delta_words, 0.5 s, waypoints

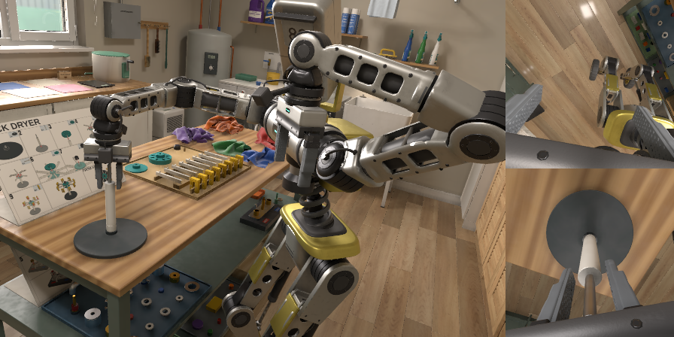R -341 454 910, 0 100 0, 99 0 15, 38. L 100 243 636, 0 100 0, -29 0 96, 110. Base. Camera 631, 4 37 93, 99 -11 0

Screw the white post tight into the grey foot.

R right 0 ccw 61
